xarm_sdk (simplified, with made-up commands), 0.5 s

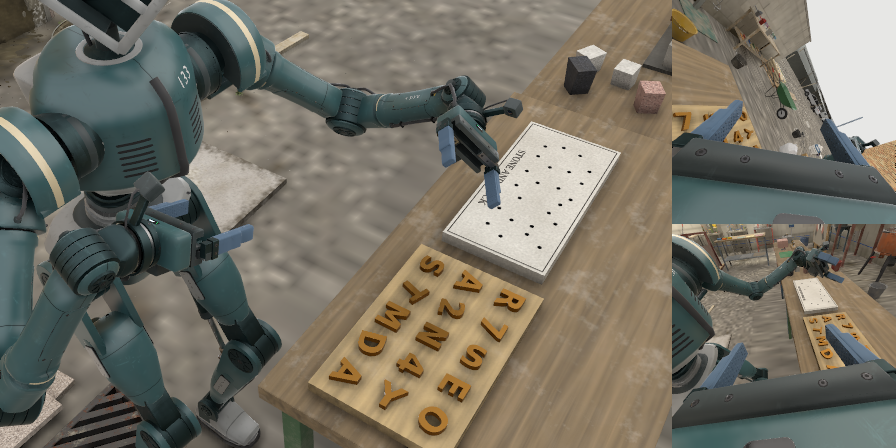R 350 -124 316, 2 93 -38, 99 3 13, 110. L 564 234 256, 55 -83 -7, -54 -42 73, 110. Base. Camera 928 -624 1020, -43 58 -69, 80 60 1
right.set_servo_cartesian([350.4, -123.7, 316.4, 160.7, -66.4, 109.8])
right.set_gripper_position(850)
left.set_servo_cartesian([564.3, 234.2, 256.2, 95.4, -43.1, 29.8])
left.set_gripper_position(850)
base.move(0.0, 0.0, 0.0)

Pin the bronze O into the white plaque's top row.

right.set_servo_cartesian([350.3, -123.7, 316.4, 160.7, -66.5, 109.8])
left.set_servo_cartesian([616.6, 97.8, 218.5, 115.2, -44.3, 13.5])
base.move(-0.3, 0.2, 0.0)
